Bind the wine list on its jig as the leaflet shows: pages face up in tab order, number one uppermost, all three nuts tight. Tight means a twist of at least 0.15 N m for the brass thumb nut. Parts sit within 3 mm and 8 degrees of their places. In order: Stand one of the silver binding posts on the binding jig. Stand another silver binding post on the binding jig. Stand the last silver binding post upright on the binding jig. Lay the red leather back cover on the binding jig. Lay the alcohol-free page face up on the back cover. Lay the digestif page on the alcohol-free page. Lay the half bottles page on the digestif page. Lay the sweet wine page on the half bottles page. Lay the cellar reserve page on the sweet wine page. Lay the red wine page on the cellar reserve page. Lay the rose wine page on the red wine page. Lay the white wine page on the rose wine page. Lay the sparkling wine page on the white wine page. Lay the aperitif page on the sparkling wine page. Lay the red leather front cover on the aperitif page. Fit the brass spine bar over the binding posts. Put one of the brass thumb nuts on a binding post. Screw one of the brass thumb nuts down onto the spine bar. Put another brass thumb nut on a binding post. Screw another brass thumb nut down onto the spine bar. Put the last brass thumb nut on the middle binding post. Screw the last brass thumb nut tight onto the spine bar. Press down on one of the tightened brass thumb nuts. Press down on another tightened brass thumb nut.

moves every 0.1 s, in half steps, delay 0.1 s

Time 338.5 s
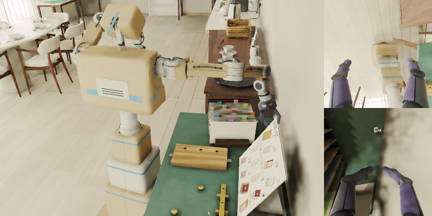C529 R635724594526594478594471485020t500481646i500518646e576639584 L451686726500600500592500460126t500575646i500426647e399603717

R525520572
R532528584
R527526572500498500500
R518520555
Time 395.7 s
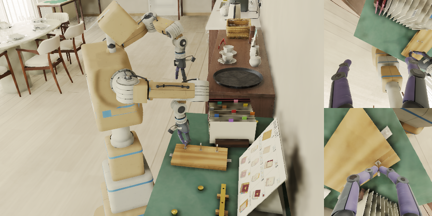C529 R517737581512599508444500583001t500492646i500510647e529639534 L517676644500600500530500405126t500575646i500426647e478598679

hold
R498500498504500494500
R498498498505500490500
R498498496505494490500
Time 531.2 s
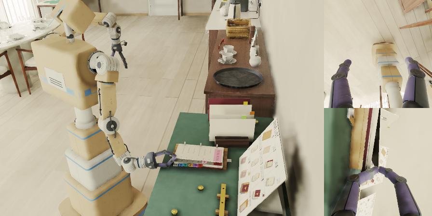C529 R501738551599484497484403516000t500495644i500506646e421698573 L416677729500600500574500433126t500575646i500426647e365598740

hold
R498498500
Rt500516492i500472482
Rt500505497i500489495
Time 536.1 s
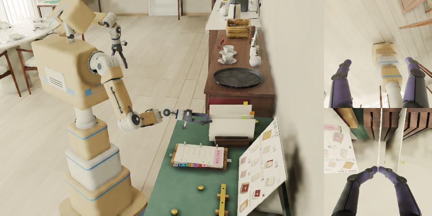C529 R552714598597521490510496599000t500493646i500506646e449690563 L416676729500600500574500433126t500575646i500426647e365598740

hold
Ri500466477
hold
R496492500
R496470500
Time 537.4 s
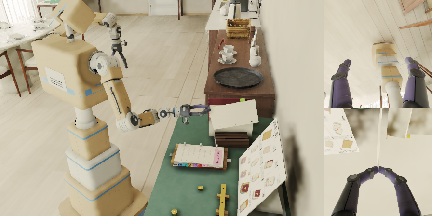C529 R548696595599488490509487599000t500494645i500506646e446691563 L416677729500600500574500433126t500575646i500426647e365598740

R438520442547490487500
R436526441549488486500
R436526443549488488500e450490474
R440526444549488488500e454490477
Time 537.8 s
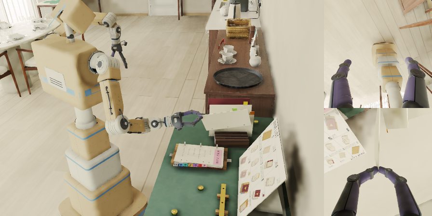C529 R536701583598482492499454589000t500494645i500506646e435689556 L416676729500600500574500433126t500575646i500426647e365598740

R438528442549488488500
R436526441549486488500
R436524443549486490500
R438526442547486491500
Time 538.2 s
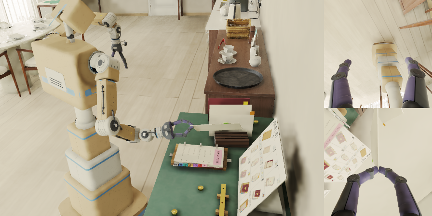C529 R523707571597477494487426566000t500494645i500506646e424687551 L416676729500600500574500433126t500575646i500426647e365598740

R438528440549484490500e443504516
R438530442547484491500e446508526
R436534441547484491500t500521487i500465476
R444538448543486491500
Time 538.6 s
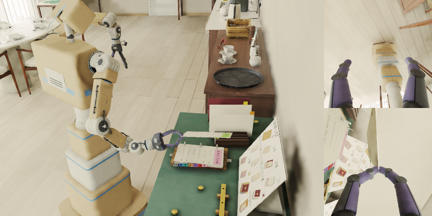C529 R509714558596473497475409535000t500495645i500506646e412687554 L416677729500600500574500433126t500575646i500426647e365598740

R457544459538486493500
R474548476524492496500
R487544491510498499500
R494526498
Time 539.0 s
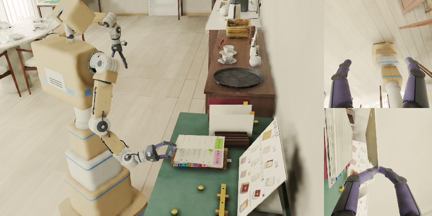C529 R502724551595470498470405512000t500495645i500506646e411693565 L416676729500600500574500433126t500575646i500426647e365598740

hold
R498498498
hold
hold
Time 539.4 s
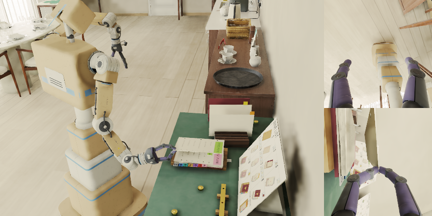C529 R501726551595470498470405511000t500495644i500506646e414696569 L416676729500600500574500433126t500575646i500426647e365598740

hold
R496512502502500502500
R496526502504498504500
R498526502
R498522500
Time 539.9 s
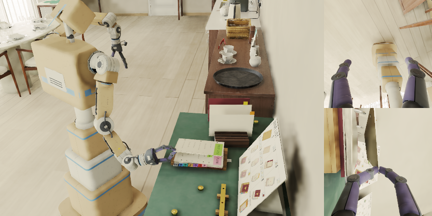C529 R501729551596471498472405510000t500495644i500507646e415697571 L416676729500600500574500433126t500575646i500426647e365598740

R496522500498502502500
R498522500494502506500
R498520498491502513500
R498516498491502517500t500520489i500464475e490492479
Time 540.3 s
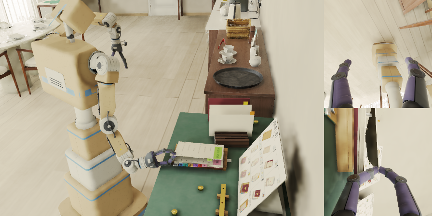C529 R501735551596474498474404512000t500495644i500506646e420698575 L416677729500600500574500433126t500575646i500426647e365598740

R496508498495502512500e491492481
R496502500
hold
hold
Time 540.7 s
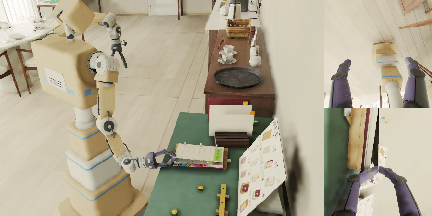C529 R501737551598482498482403516000t500494645i500506646e418697572 L416676729500600500574500433126t500575646i500426647e365598740

Rt500516492i500472483
R498498498t500505497i500489495
R498498494t500499500i500501500
R493498488t500497500i500503500
R482496479t500496500i500503499
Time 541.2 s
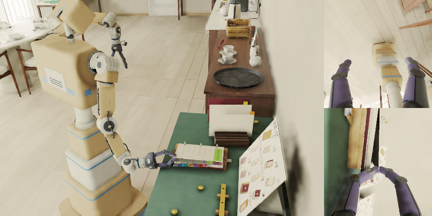C529 R501737551598482498482403516000t500494645i500508647e418697572 L416677729500600500574500433126t500575646i500426647e365598740

R474492476498500500500i500501499
R472480506488502501500
R475472542478504504500i500501500e439472458
R488468577470508506500t500499500e438464452
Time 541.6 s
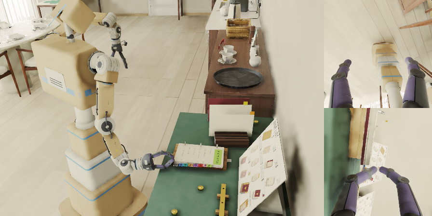C529 R497736548598482498483403519004t500490645i500510646e415696569 L416676729500600500574500433126t500575646i500426647e365598740

R503470598463508509500t500498501i500501500e465472462
R518474605457508509500e494486474
R528478604455506511500
R540480603455506511500
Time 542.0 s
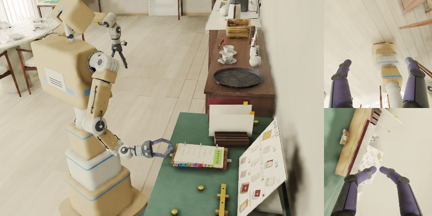C529 R498731567599488495491411544006t500489646i500511646e406690561 L416677729500600500574500433126t500575646i500426647e365598740

R545482599457504509500t500499500
R553484596459504509500
R559488592461504511500
R565490590461502511500
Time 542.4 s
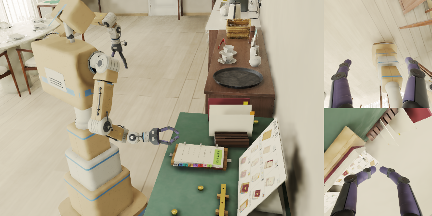C529 R508728588600494494500429570007t500488646i500511646e413694564 L416677729500600500574500433126t500575646i500426647e365598740

R565492588463502511500
R564492586461502511500
R567492587459502511500
R567492587459500511500
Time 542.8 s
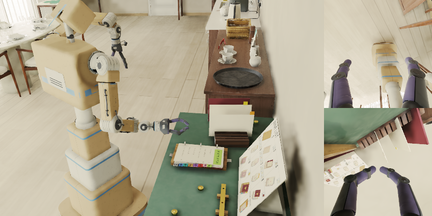C529 R522727607600500492507452587008t500487646i500511646e425699577 L416677729500600500574500433126t500575646i500426647e365598740

R564492586461500513500
R566492585461500513500
R564492584461500513500
R551494568469498512500e559482572
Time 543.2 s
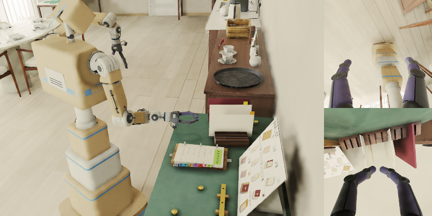C529 R538726626599506490511481598008t500487646i500511646e438700594 L416676729500600500574500433126t500575646i500426647e365598740

R540494553477498510500e550480555
R522494526486498505500
hold
hold
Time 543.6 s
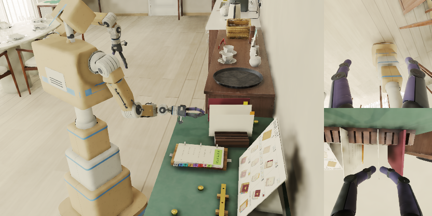C529 R547726637599510490510500599008t500487646i500511646e447697606 L416677729500600500574500433126t500575646i500426647e365598740

hold
R504478500498500506500
R510460501495502510500
R514448501495502514500
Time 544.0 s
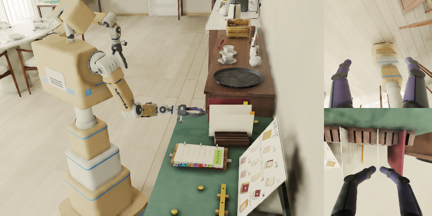C529 R547724637599512490510501599008t500487646i500511646e448697605 L416676729500600500574500433126t500575646i500426647e365598740

R516448501495500514500
R520460501497500510500
R524478498498500504500
R526488498
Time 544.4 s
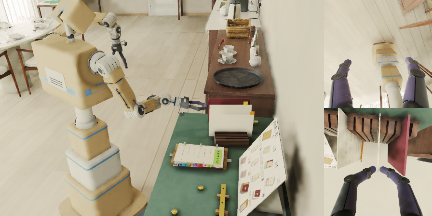C529 R551715638597521489510505599008t500487646i500511646e451696602 L416676729500600500574500433126t500575646i500426647e365598740

R524494496
R514496497
hold
hold
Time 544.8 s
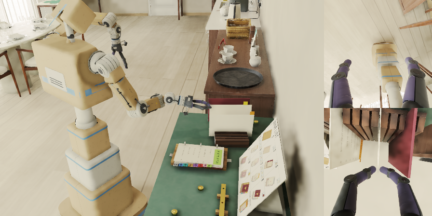C529 R556715637597521489510506599008t500487646i500511646e455695603 L416677729500600500574500433126t500575646i500426647e365598740

hold
hold
Rt500504500i500496500
hold
Rt500504500i500496500
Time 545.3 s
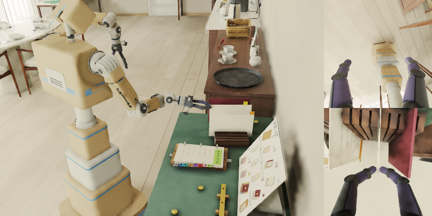C529 R556715637597521489510506599004t500489646i500510646e455695603 L416676729500600500574500433126t500575646i500426647e365598740

Rt500504500i500496500
Rt500503500i500498500
Rt500508496i500487494
Rt500517490i500474484
Rt500523485i500466476
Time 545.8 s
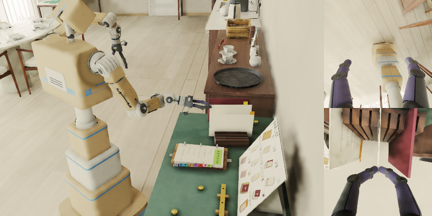C529 R556715637597521489510506599000t500493646i500508647e455695603 L416676729500600500574500433126t500575646i500426647e365598740

Rt500522486i500467477
Rt500522487i500467478
hold
hold
R496490500
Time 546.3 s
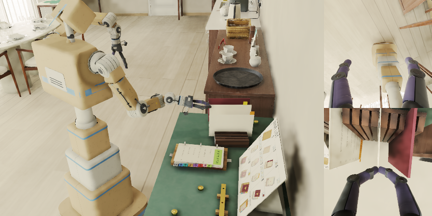C529 R556715637597521489510506599000t500494645i500506645e455695603 L416676729500600500574500433126t500575646i500426647e365598740

R496468502
R498444502500500498500
R498434502497500484500
R496434500496498470500
